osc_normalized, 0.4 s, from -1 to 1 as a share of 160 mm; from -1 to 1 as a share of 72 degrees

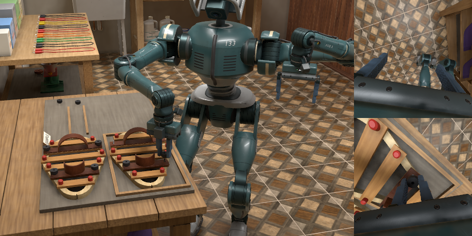R 555 -82 80, -1 1 -100, 15 99 1, 24. L 380 342 274, 0 0 -100, 0 -100 0, 110. Base. Camera 1920 356 855, -88 -25 -41, -28 96 0

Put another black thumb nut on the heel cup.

[0.000, 0.001, -0.022, 0.000, 0.000, 0.000, 0.99, 0.000, 0.000, 0.000, 0.000, 0.000, 0.000, -1.00, 0.000, 0.000, 0.000]
